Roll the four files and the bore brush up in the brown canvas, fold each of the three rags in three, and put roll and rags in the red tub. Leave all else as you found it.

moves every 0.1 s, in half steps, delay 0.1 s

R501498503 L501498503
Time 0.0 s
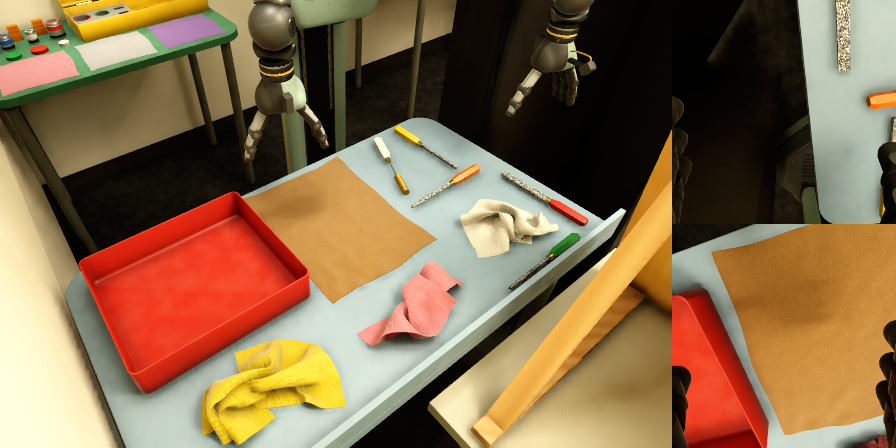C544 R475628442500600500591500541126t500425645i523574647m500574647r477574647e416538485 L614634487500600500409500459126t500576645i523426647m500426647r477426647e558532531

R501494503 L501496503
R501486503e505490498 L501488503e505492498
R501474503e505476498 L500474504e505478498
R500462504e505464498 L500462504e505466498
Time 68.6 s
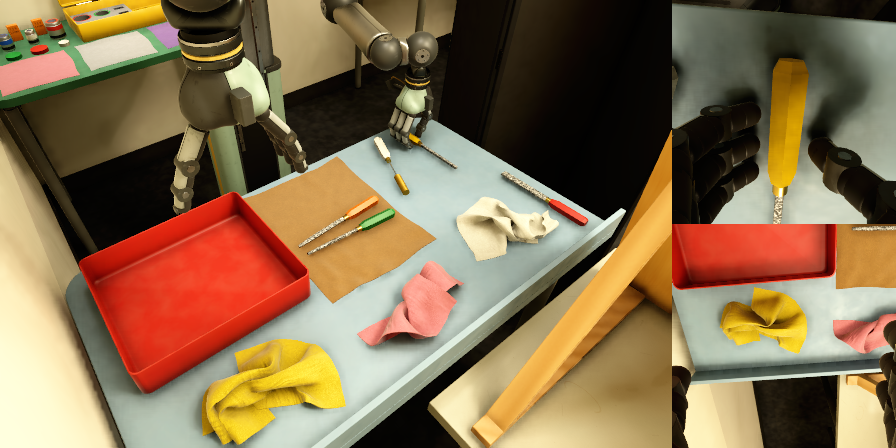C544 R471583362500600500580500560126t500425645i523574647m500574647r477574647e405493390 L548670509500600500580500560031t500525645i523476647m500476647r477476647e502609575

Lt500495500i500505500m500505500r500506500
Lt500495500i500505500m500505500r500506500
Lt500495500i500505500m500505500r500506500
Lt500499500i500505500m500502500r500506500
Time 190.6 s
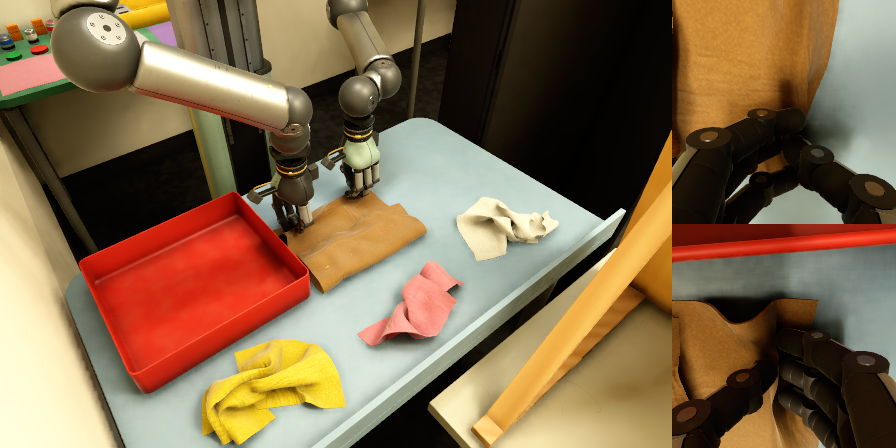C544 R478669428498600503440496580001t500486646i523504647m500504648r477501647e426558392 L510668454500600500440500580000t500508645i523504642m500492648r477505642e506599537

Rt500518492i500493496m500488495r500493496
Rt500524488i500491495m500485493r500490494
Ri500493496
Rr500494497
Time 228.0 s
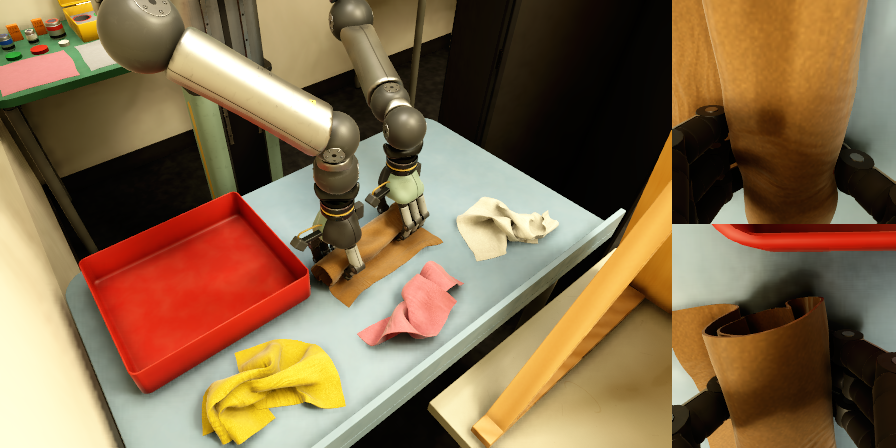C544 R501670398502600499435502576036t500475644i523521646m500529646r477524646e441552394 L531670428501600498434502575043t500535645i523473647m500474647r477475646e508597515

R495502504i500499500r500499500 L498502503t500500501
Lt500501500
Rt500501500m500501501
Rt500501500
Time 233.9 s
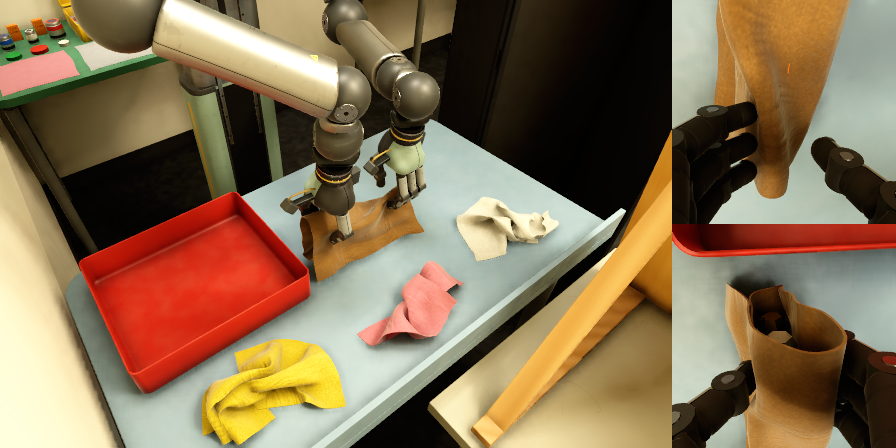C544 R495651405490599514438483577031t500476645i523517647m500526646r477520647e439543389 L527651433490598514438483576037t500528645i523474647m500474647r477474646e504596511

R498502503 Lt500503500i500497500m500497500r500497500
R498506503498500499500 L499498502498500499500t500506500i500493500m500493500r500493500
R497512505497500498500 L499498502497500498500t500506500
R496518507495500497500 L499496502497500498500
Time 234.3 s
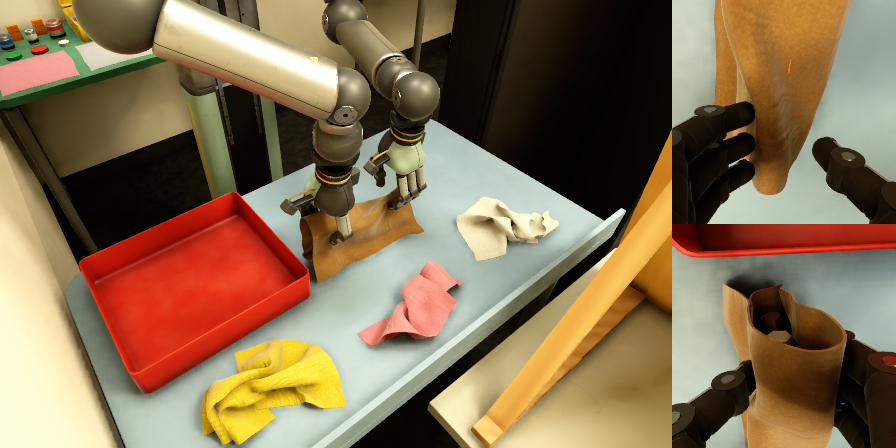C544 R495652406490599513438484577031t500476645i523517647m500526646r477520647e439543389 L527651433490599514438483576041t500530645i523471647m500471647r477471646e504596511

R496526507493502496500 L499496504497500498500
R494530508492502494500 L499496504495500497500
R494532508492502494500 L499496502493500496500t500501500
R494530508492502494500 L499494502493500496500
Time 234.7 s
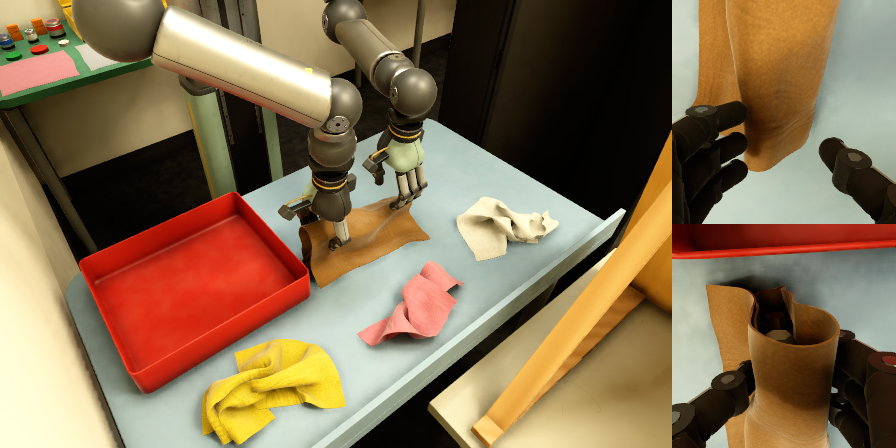C544 R494658407493599509439489578032t500476645i523517647m500526646r477520647e438547390 L527651433492599511438486577049t500534645i523467647m500467647r477467646e504596513

R494530508492502494500 L499494502495500497500
R494530508492500494500 L499496502495500497500
R494528508493500496500 L499498502495500497500
R494524508496502495500 L501496503
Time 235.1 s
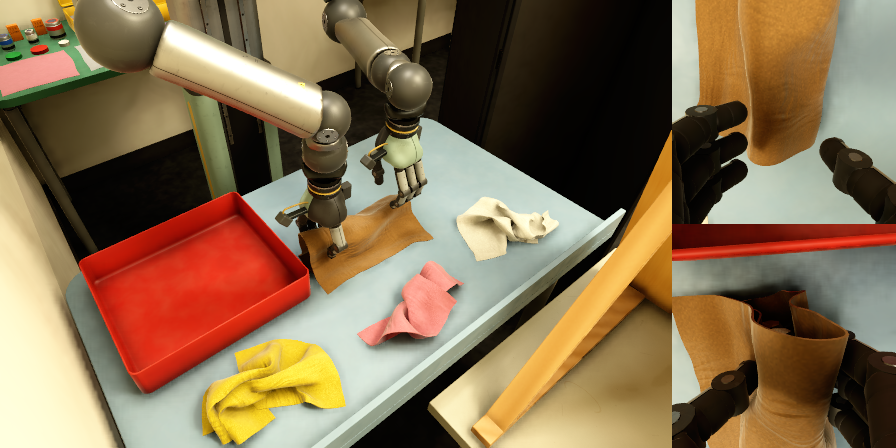C544 R494664408497600504439495579032t500476645i523518647m500526646r477520646e436551391 L527650433494600507437491577049t500534645i523467647m500467647r477467646e504597516

R497518505496502495500 L501496503497500498500
R495512504 L499498502
R495512504
hold
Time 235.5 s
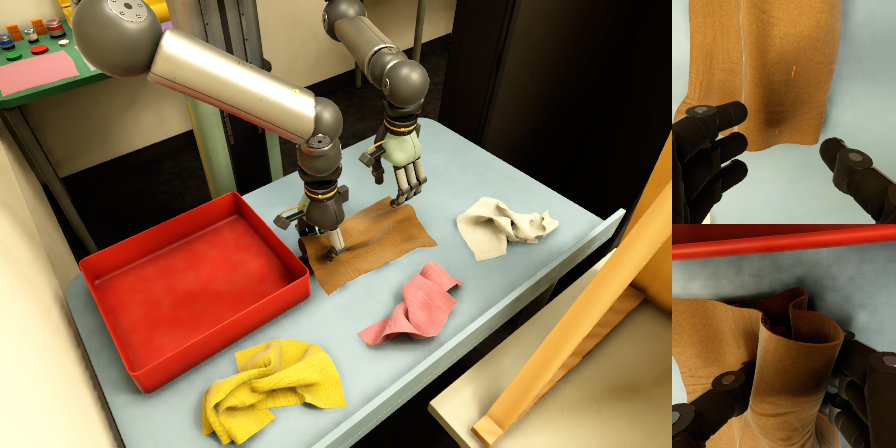C544 R493667408501600500440501580031t500477645i523517647m500526646r477520646e435552392 L527650433496600504437494578049t500534645i523467647m500467647r477467646e504597518

hold
hold
Ri500499500 Lt500502500i500499500m500499500r500499500
Rt500494501i500506501m500505501r500506501 Lt500505500i500495500m500495500r500495500
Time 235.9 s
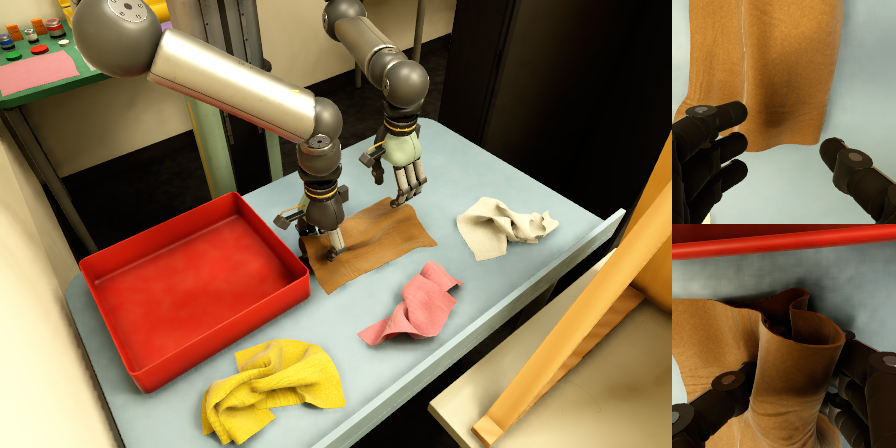C544 R493668408501600499440501580030t500478645i523517646m500526646r477520646e435552392 L527650433496600504437494578049t500534645i523467647m500467647r477467646e505597517

Rt500484501i500519501m500513500r500517501 Lt500509500i500492500m500492500r500492500
Rt500477500i500524500m500518500r500524500 L500498500498500499500t500511500i500490500m500489500r500489500
Rt500478499i500523499m500515499r500522499 L500500500t500512500i500489500m500489500r500488500
R499496502t500484499i500515499m500509500r500518499 L502500501t500512500i500488500m500488500r500488500
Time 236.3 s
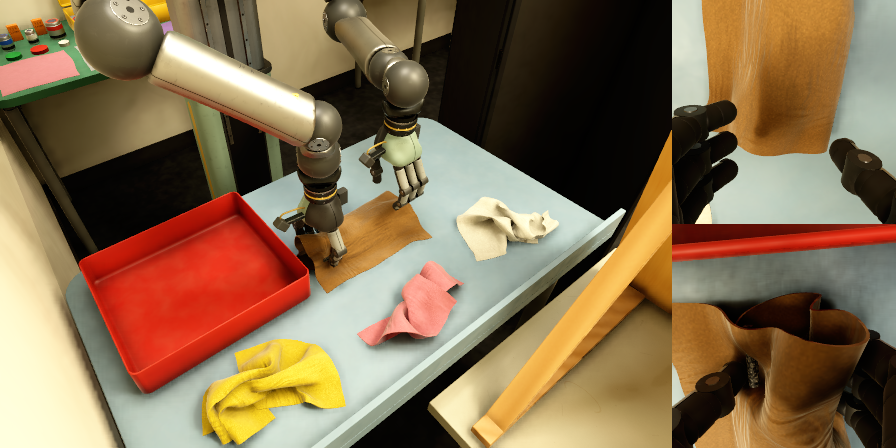C544 R493669408500600500440500580059t500462645i523536647m500539647r477536647e435553392 L527650433497600504437495578067t500543645i523458647m500458647r477458646e505597518

Rt500493500i500507500m500504500r500513499 L502500501498500499500t500513500i500488500m500488500r500488500
Rt500498500i500502500r500502500 Lt500513500i500488500m500488500r500488500
R500496500r500497500 L500500500498500499500t500511500i500490500m500490500r500490500
L500500500497500498500
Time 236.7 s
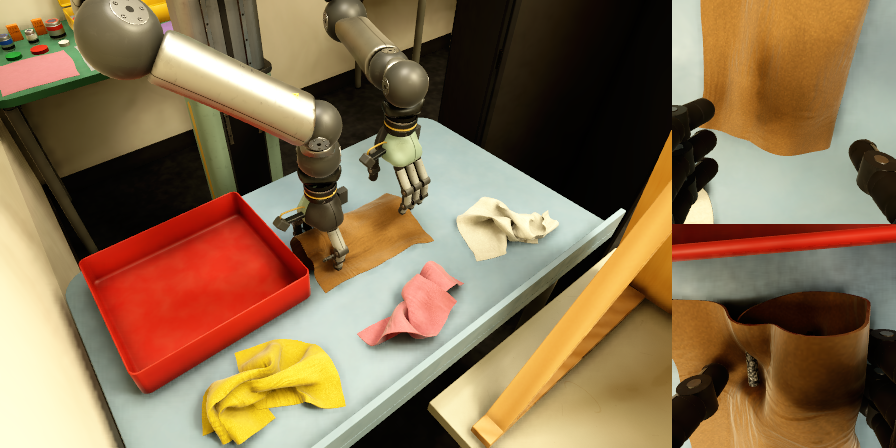C544 R493669409500600500440500580075t500452645i523546647m500545647r477550646e435553392 L527650433497600503437496578092t500555646i523446647m500446647r477445647e505597518

R500496500r500497500 L502500501
L502500501
R499496502 L500500500499500497500
R499496502 L500502500
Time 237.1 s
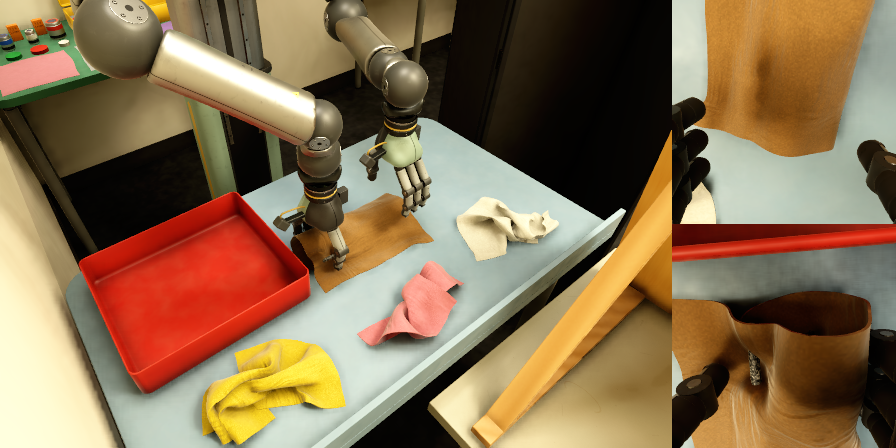C544 R493668408500600500440500580075t500452645i523546647m500545647r477546646e435553392 L528650432498600502437498578104t500561646i523440647m500440647r477440647e505597518

R500496500 L503502499498500499500
hold
L500498500498500499500
R501496503
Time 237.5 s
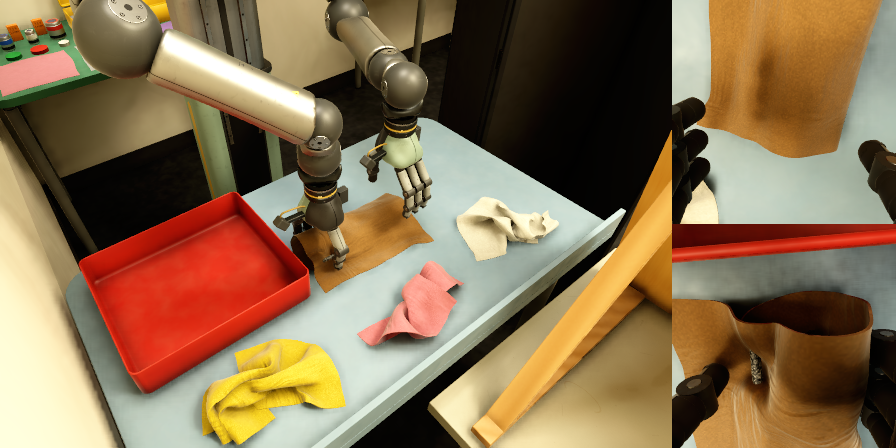C544 R493668408500600500440500580075t500452645i523546647m500545647r477546646e435552392 L528651432499600501437499578105t500562646i523440647m500440647r477440647e506597519

L499500502
hold
hold
hold
R500492500t500496500i500504500m500504500r500504500
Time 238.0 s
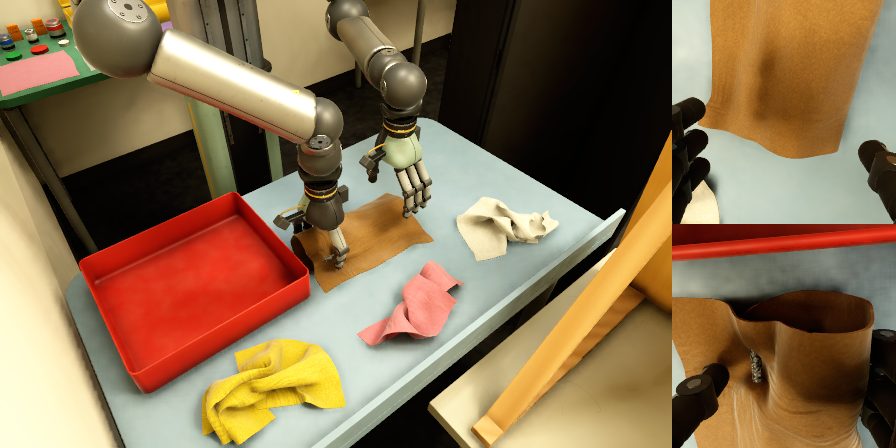C544 R493668408500600500440500580075t500452645i523546647m500545647r477546646e435552392 L528651432500600501437499578105t500562646i523440647m500440647r477440647e506597519

R501484498t500493500i500507500m500508500r500507500
R502472497t500490500i500510500m500511500r500510500
R502462497t500488500i500511500m500511500r500511500
R503456495m500508500r500509500
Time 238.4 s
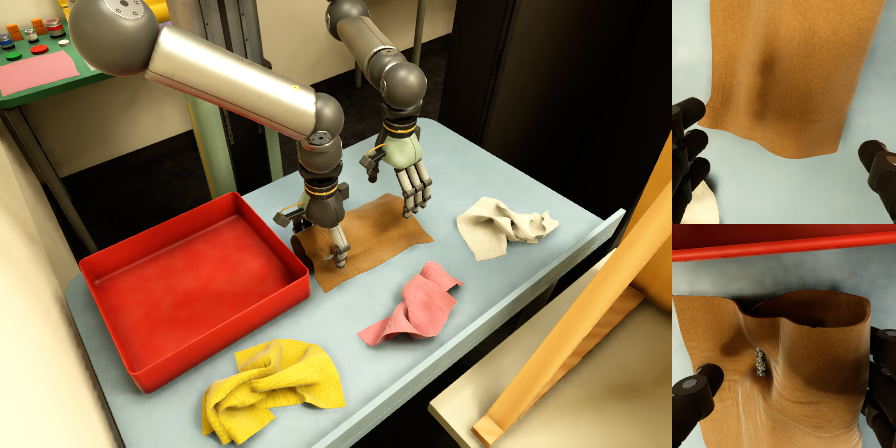C544 R493664408500600500440500580087t500447645i523552647m500552647r477552647e434551391 L528651432500600501437499578105t500562646i523440647m500440647r477440647e506597519

R505454496r500505500
R505456496
R503460495
R502470497
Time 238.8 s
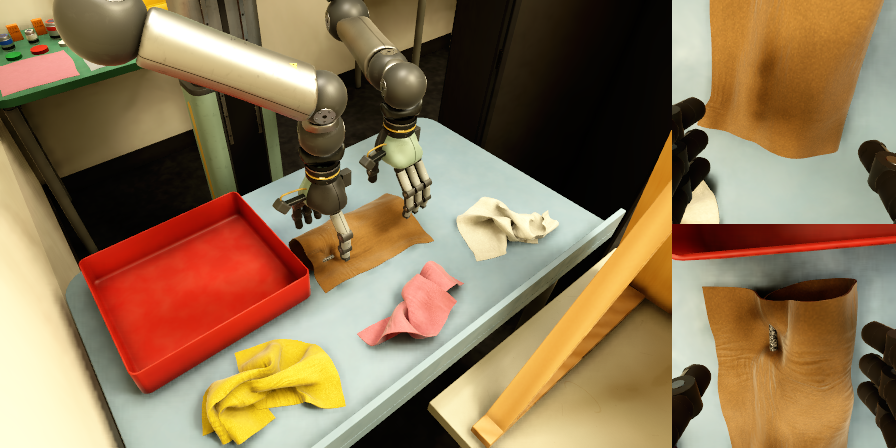C544 R495655406500600500440500580103t500439645i523560647m500560647r477560647e433546388 L528651432500600501437499578105t500562646i523440647m500440647r477440647e506597519

R501478498
R502488501
hold
hold
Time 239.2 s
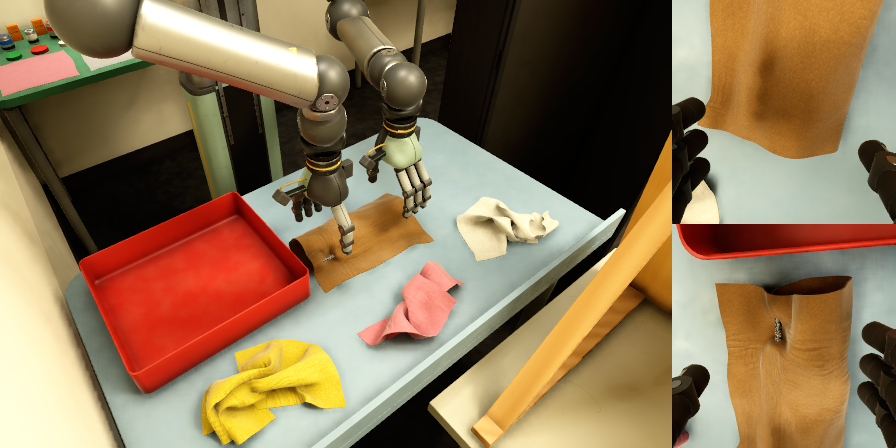C544 R495650406500600500440500580104t500438645i523560647m500560647r477560647e433543387 L528651432500600501437499578105t500562646i523440647m500440647r477440647e506597519

hold
Rt500499500i500503499m500501500r500503500
Rt500495501i500514498m500505500r500513498
Rt500491501i500524494m500509500r500529492
Rt500489501i500533487m500511500r500530489
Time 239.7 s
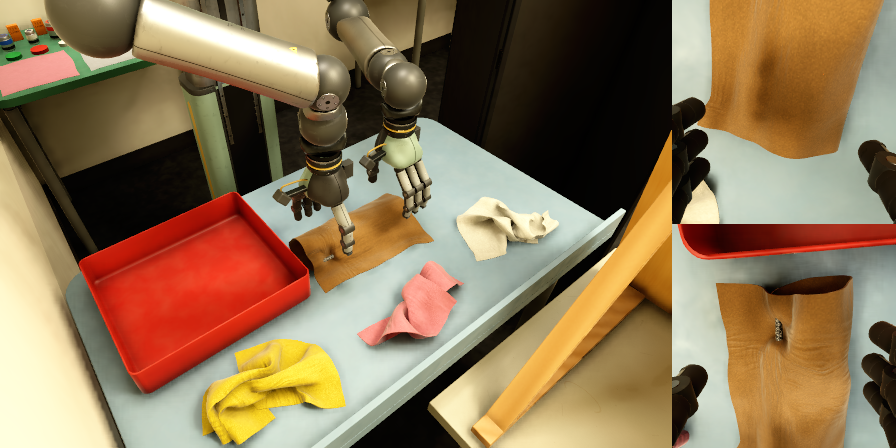C544 R495650405500600500440500580107t500437645i523564646m500562647r477564647e433543387 L528651432500600501437499578105t500562646i523440647m500440647r477440647e506597519

Rt500493500i500529485m500509499r500527486
Rt500494499i500519488r500516489
Rt500497499m500502500r500509492
hold
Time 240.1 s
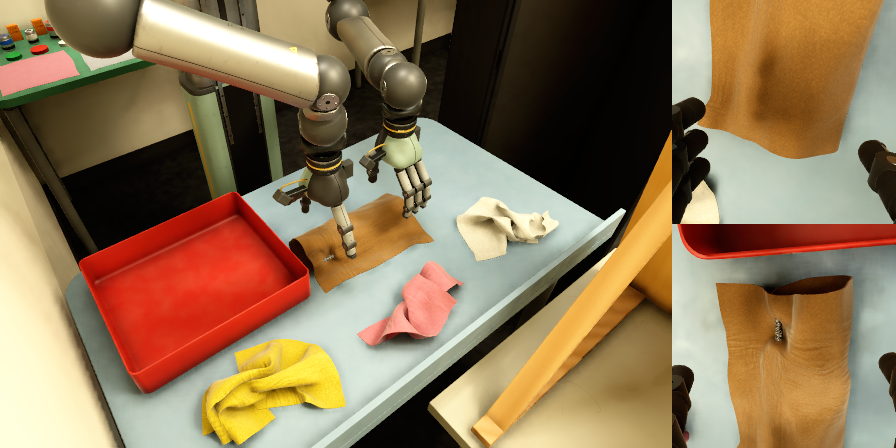C544 R495650405500600500440500580126t500427646i523600631m500573646r477599632e433543387 L528651432500600501437499578105t500562646i523440647m500440647r477440647e506597519

Ri500502498r500504496
Rt500503500i500502498m500495500r500504496 Lt500496500i500502500m500501500r500503500
Rt500507500m500492500 L500498500t500493500i500506500m500505500r500507500
R500498500t500510500m500490500 L501500498t500490500i500509500m500508500r500510500
R502498497502500501500t500511500m500490500 L502500497t500491500i500511500m500510500r500511500
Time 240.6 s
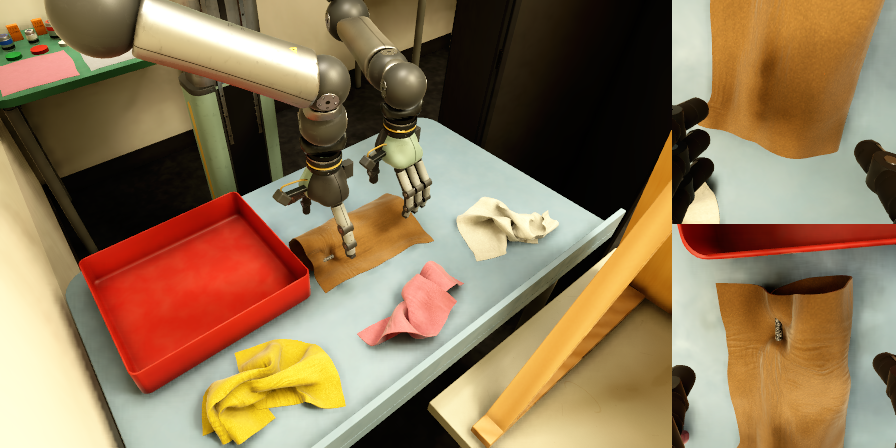C544 R495650405500600500440500580120t500429645i523600631m500568647r477599633e433543387 L528651431500600501437499578098t500558645i523443647m500442647r477444647e506597519

R503500495t500509500m500490500r500504496 L505500496502502501500t500493500i500511500m500510500r500511500
R503500495503500502500t500508500m500489500 L507500493t500495500i500511500m500510500r500511500
R503500492502500504500t500506499m500489499 L506500492t500495500i500511500m500510500r500511500
R504498491502500504500t500506499m500489500 L506500492501500503500t500494500i500511500m500511500r500512500
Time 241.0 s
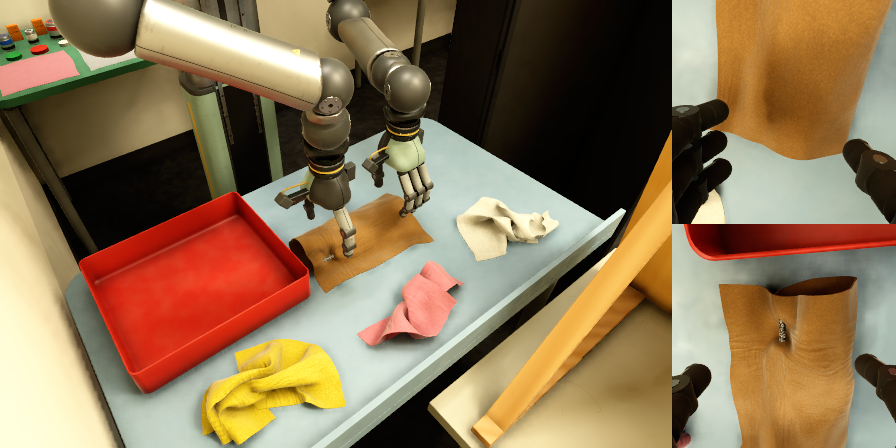C544 R496651404499600502440497580097t500440646i523600631m500555647r477598633e434543387 L529651430499600502438498578078t500550646i523456647m500454647r477457647e506597517

R506500492503500502500t500506499m500489500 L508500491502500504500t500492500i500512500m500511500r500512500
R507500490503500502500t500508499m500489500 L508500488503502502500t500491500i500512500m500511500r500512500
R505500489503500502500t500508500m500488500 L508502488t500491500i500512500m500511500r500512500
R505500489505500503500t500509500m500488500 L509502487502502501500t500491499i500512499m500512499r500511499
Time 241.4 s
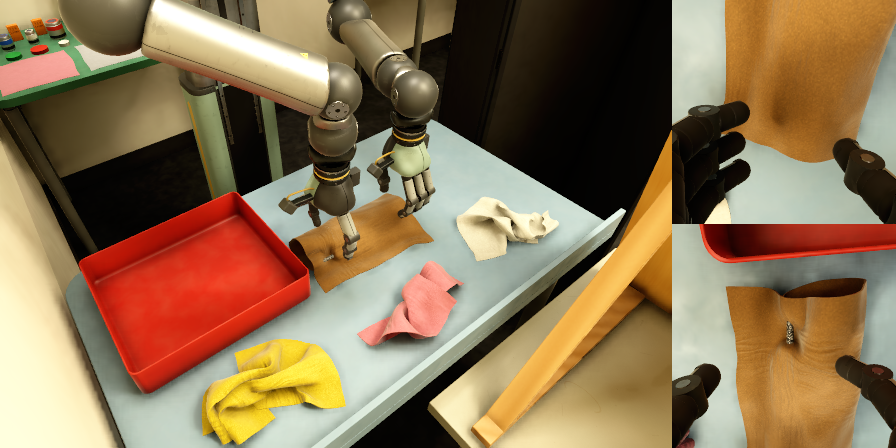C544 R497651401496600505440494580076t500447645i523600631m500542647r477598633e436543388 L531652427497600504438496579058t500542646i523470647m500467647r477471647e507596513

R505500489505500503500t500509500m500488500 L509502487503502502500t500490499i500506499m500508499r500505499
R506500487505500503500t500509500m500488500 L509502489503500502500t500488500i500505500m500506500r500504500
R506500487503500502500t500509500m500488500 L509502489503500502500t500488500m500505500
R507500490502500504500t500509500m500495500 L508504488i500499500m500501500r500499500
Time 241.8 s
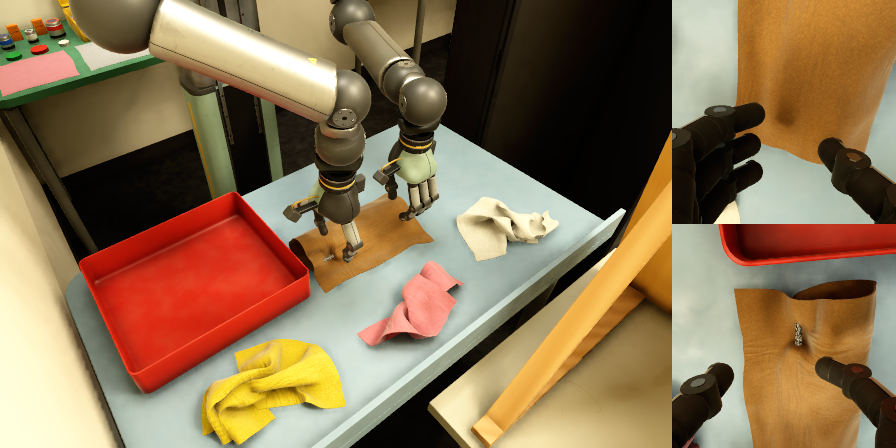C544 R498651398494599509440489580053t500457645i523600631m500527647r477598633e439543389 L533653424496600506439493579037t500531645i523479647m500477647r477479646e508594508

R504502491504500505500t500510500m500495500 L508502488501502503500t500497499i500503499m500504499r500503500
R504502491t500512500m500496500 L508504491502502504500t500499500i500501500m500502500r500501500
R506502492503500502500t500512500m500497500 L508502491t500496500
R503502492503500502500t500512500 L506502492502500501500t500496499
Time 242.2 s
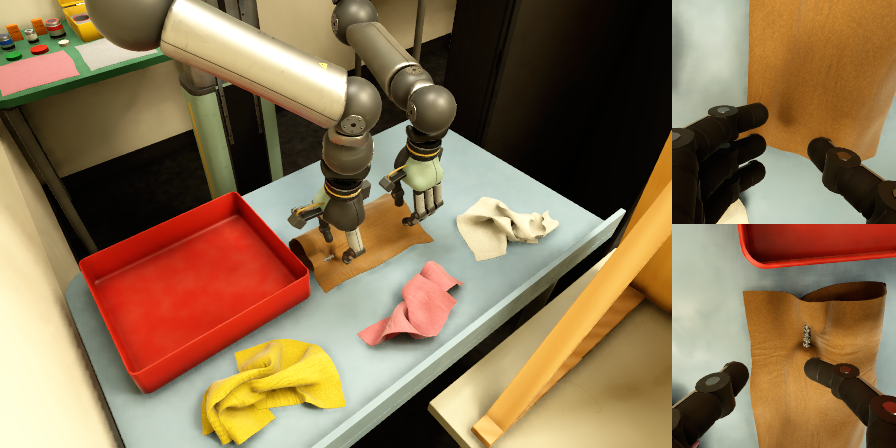C544 R500652396491599511441486579035t500468645i523600631m500521647r477598633e442543390 L535654421494599508440490579028t500526645i523480646m500480646r477480646e510593503

R502502494503500502500t500502499i500502498m500495498r500504497 L504504493t500499500
R502502497t500501500m500499500r500504496 L504504493502502501500t500499500
R502502497502500501500t500503500 L502504497t500499500
Rt500502500m500499500r500502498 L501504498
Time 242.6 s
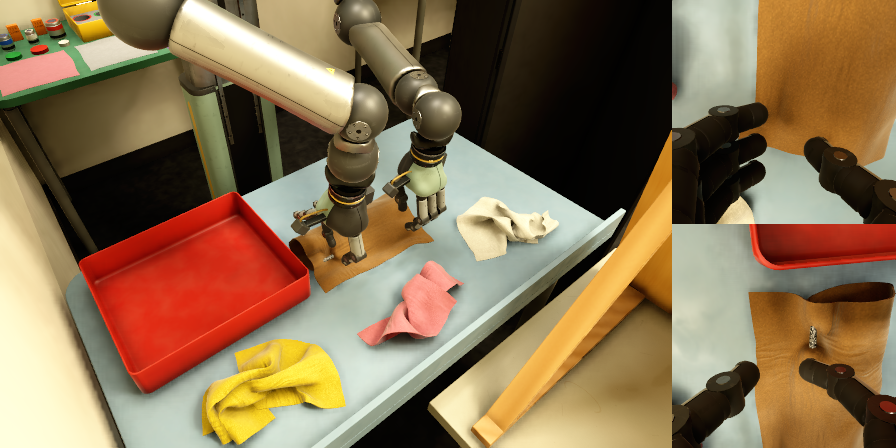C544 R500653395490599513441483579026t500474645i523600632m500518646r477600631e445543392 L536655420493599509441488580025t500523645i523480647m500480647r477480646e511591500

R500502500t500506499i500501499m500492498r500498502 L503504499t500499500
R499504502t500502500i500503497m500501500r500501499 L502504501
R498508503t500502500i500504496 L499506502
R498510503i500504496 L498510503
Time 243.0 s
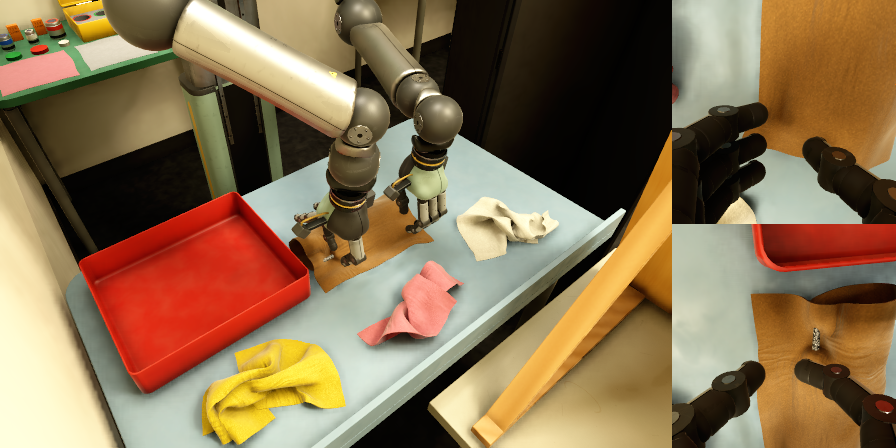C544 R501654394490599514441483579020t500478645i523599633m500516646r477601630e446544393 L536656419493599509441488580024t500522645i523480647m500480647r477480646e511591499

R498512503r500501499 L499510502
R498512503 L501510503
R498514503 L501510503
R498514503 L498512503
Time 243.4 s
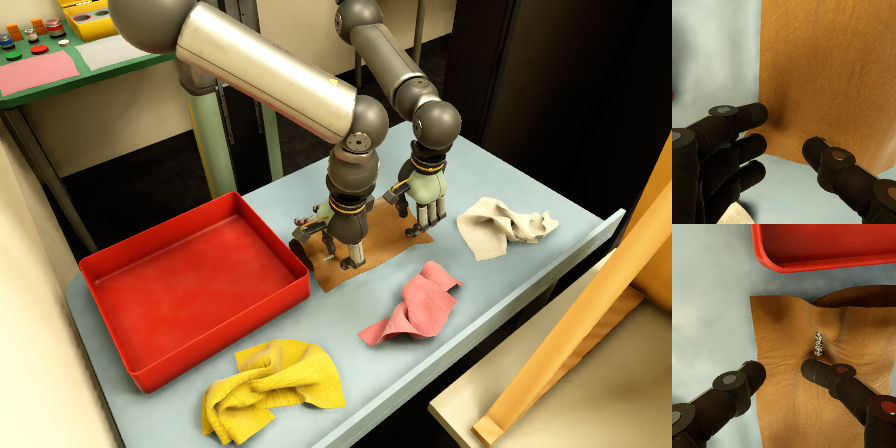C544 R500657394490599514441483579023t500478645i523598633m500519646r477602629e447545394 L536659419493599509441488580024t500522645i523480647m500480647r477480646e511591499

R498512503 L498510503
R499510502 L499508502
R499508502 L499506502
R499506504
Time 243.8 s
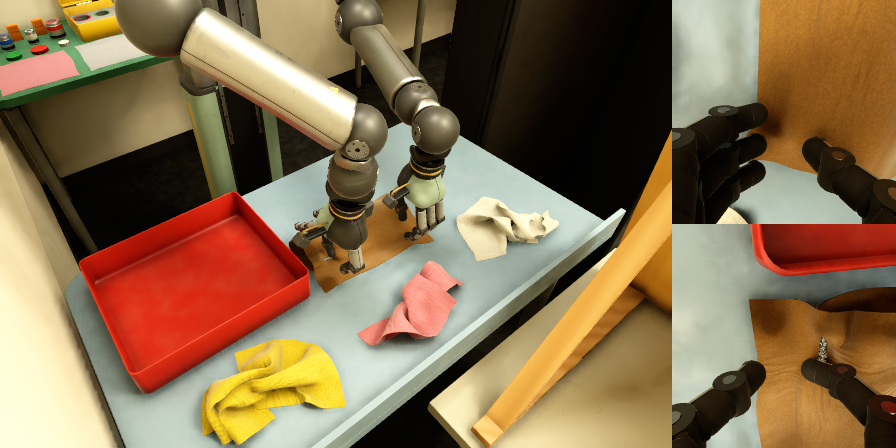C544 R500660394490599514441483579023t500478645i523598633m500519646r477602629e448547395 L536661419493599509441488580024t500522645i523480647m500480647r477480646e512591499

L499500502
hold
hold
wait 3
R496504502498500499500 L499504504498500499500
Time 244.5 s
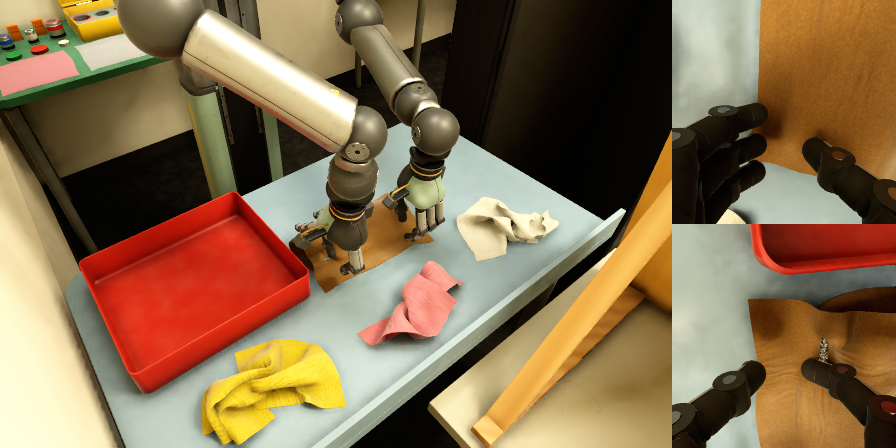C544 R500661394490599514441483579023t500478645i523598633m500519646r477602629e448548396 L536662419493599509441488580024t500522645i523480647m500480647r477480646e512591499

R496510502497500498500 L497510505
R493516503495500497500 L496514507497500498500
R493518503493500496500 L497516505495500497500
R493520503493500496500 L497518505495500497500
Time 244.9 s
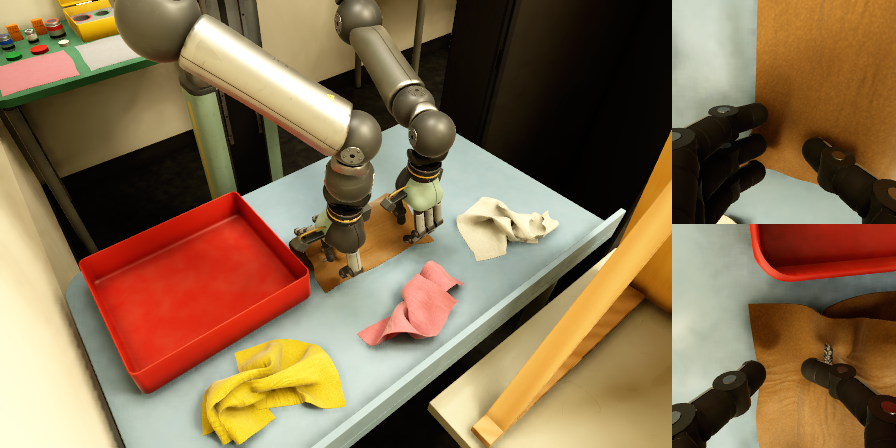C544 R500664394492599511441486579023t500478645i523598633m500519646r477602629e447549395 L536665420494600507441491580024t500522645i523480647m500480647r477480646e511591500

R494518501495500497500 L497518505497500498500
R496514502 L499514504
R498510503 L501512503
R501508503 L499510502
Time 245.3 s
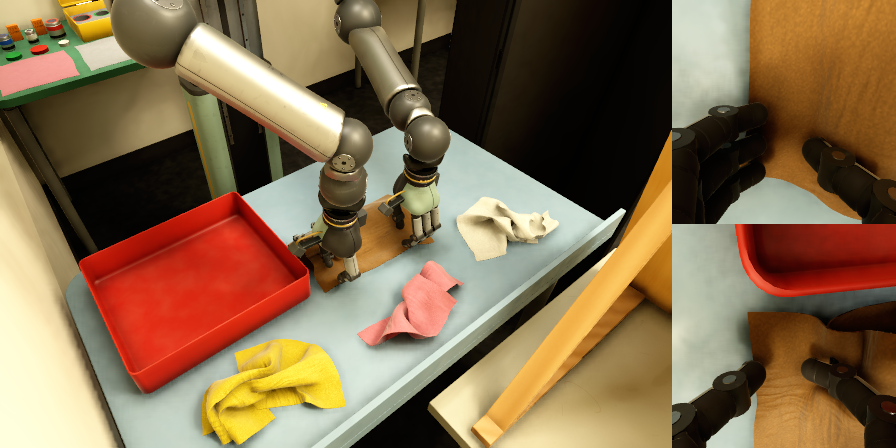C544 R499668394493599509440489580023t500478645i523598633m500519646r477602629e445551396 L536668420495600506440493580024t500522645i523480647m500480647r477480646e511592502

R499508502 L499508502
R499504502 L499506502
R499502502 L499504502t500500501
Lm500499500
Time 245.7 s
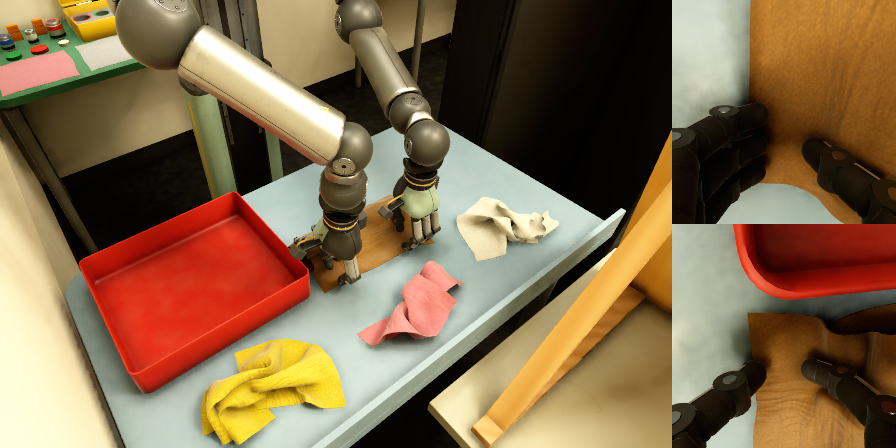C544 R499669394494599509440489580023t500479645i523598633m500519646r477602629e446552397 L536670420495600506440493580023t500522645i523481647m500481647r477481646e511592501

Li500499500
hold
Rt500499501
Rt500500501m500499500 Lt500497499i500501500m500501500r500501500
Rt500504500m500496500 Lt500494499i500504500m500504500r500504500
Rt500504500
Rt500504500m500496500 Lt500495500i500504500m500504500r500504500
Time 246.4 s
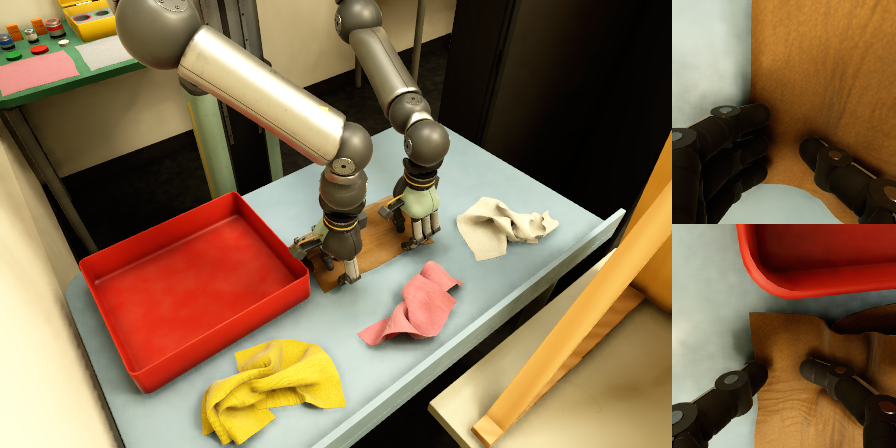C544 R499669394494599508440490580019t500481645i523598633m500518646r477602629e446552397 L536670420496600505440493580018t500519645i523483646m500483646r477483646e511592501

Rt500504500m500496500 Lt500496500i500504500m500504500r500504500
Rt500504500m500496500 Lt500496500i500504500m500504500r500504500
Rt500504500m500496500 Lt500495500i500504500m500504500r500504500
R498500503t500504500m500496500 Li500504500m500504500r500504500
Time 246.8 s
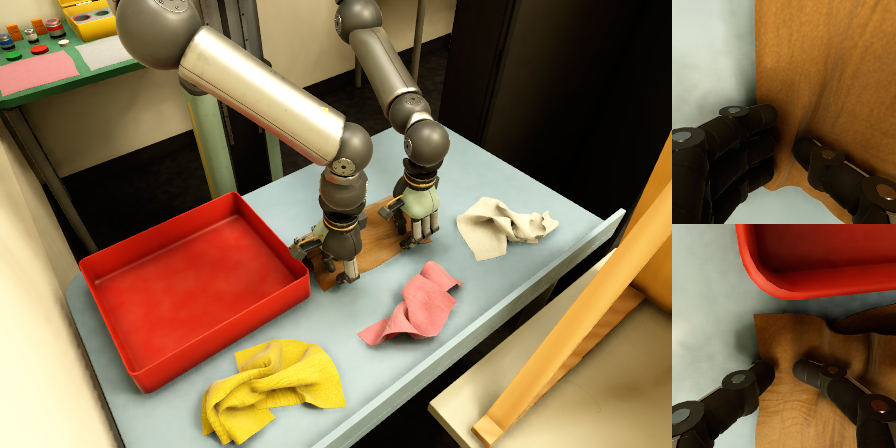C544 R499669394494599508440489580010t500485644i523598633m500513646r477602629e446552397 L536670420496600505440493580010t500514645i523487646m500487646r477487646e511592501

Rm500495500 Lt500495500i500504500m500505500r500504500
Rt500504500m500495500 Lt500495500i500504500m500505500r500504500
Rm500495500 Lt500495500i500504500m500505500r500504500
Rt500504501m500495500 Lt500495500i500504500m500505500r500504500
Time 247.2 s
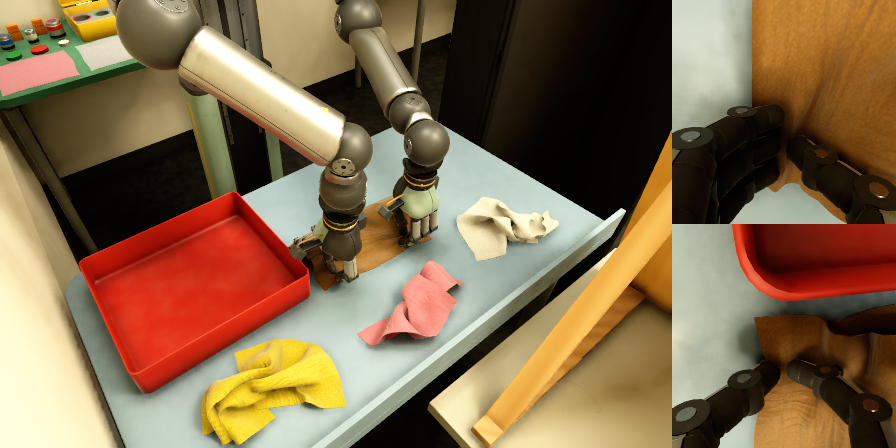C544 R499669394494599509440489580002t500489644i523598633m500508647r477602629e446552397 L536670420495600506440493580002t500510645i523492646m500491647r477491646e511592501

Rt500504501m500495500 Lt500495500i500504500m500505500r500505500
Rt500504500m500494499 Lt500500499i500504500m500506499r500505500
Rt500506500m500493499 Lt500500499i500505500m500507499r500505500
Rt500503499m500496498 Lt500498499i500502500m500503499r500503500
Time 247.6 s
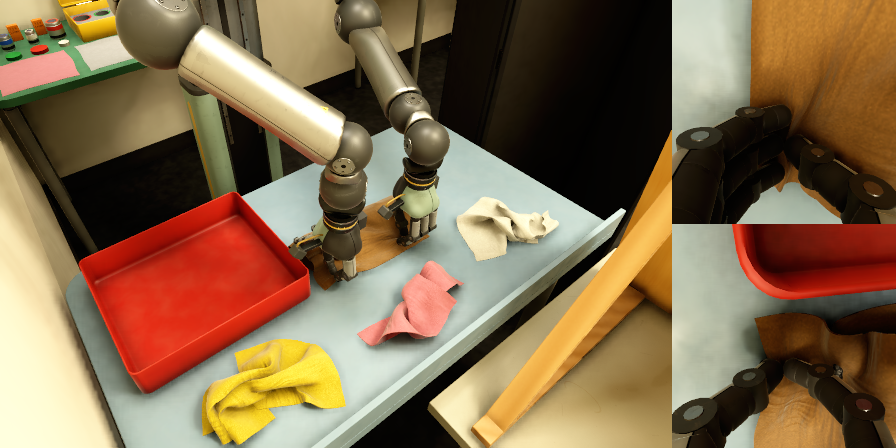C544 R499669394494599508440489580000t500490646i523598633m500507648r477602629e446552397 L536670420495600505441493580000t500510646i523496646m500493648r477495647e511592501

Rt500506498i500503497m500491496r500499501 Lt500493498i500500499m500504498r500501499
Rt500509496i500501500m500485493r500496504 Lt500490496i500501498m500505497r500502498
Rt500510495i500497503m500483492r500494505 Lt500489496m500506497
Ri500495504m500484493r500494505
Ri500494505r500494505 L499504504r500502499
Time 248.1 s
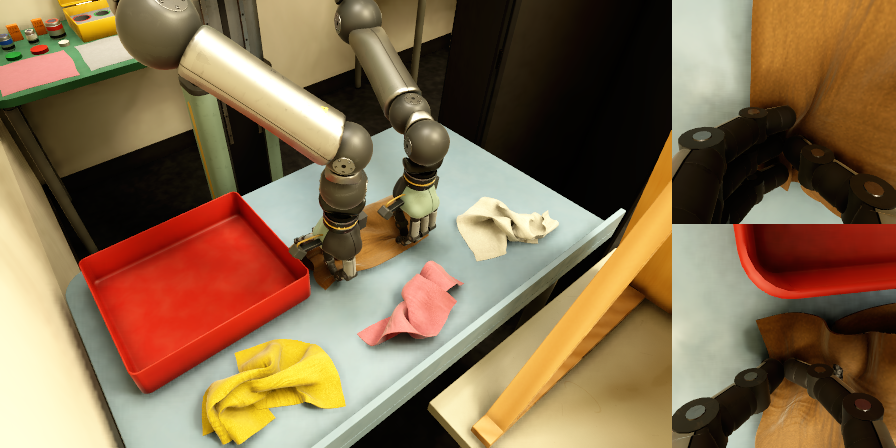C544 R499669394494599508440489580000t500492646i523597634m500506648r477598633e446552397 L536670420495600506441493580000t500508645i523498645m500492647r477498646e511592501

Ri500493505r500494505
R499504502r500493505 L498504506
hold
Rt500507497i500497502r500494504
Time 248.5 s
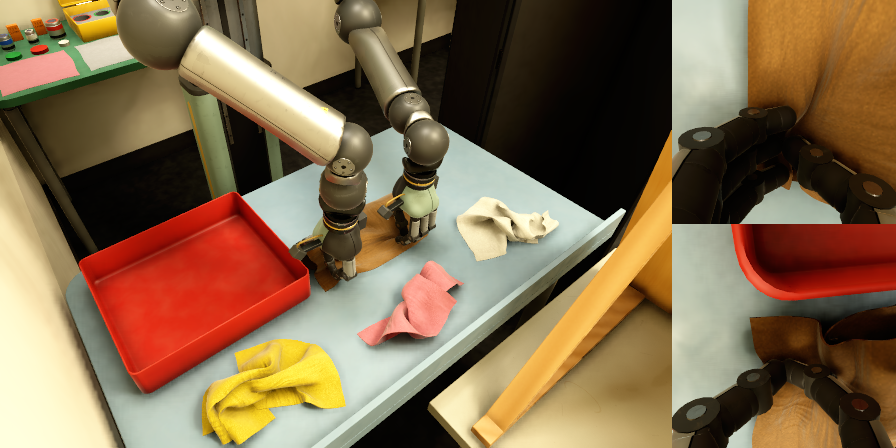C544 R499669395494599509440489580000t500494644i523590639m500504647r477593637e446552397 L535670420496600505441493580000t500508645i523498645m500491648r477498645e511592501

Ri500497502r500493504 L498504506
Rr500493504
Rr500494504
Rr500494503
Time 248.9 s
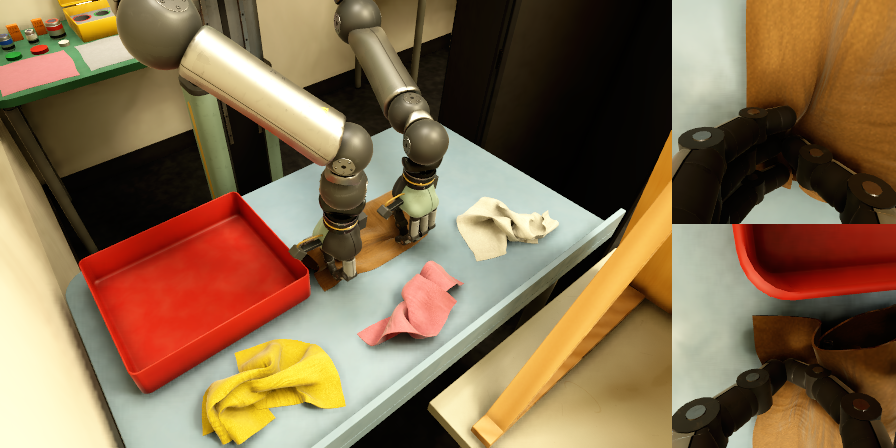C544 R499669394494599509440489580000t500494644i523587641m500505648r477587641e446552397 L535670420496600505441493580000t500508645i523498645m500491648r477498645e511592502

hold
Rr500497502
Rr500495502
hold
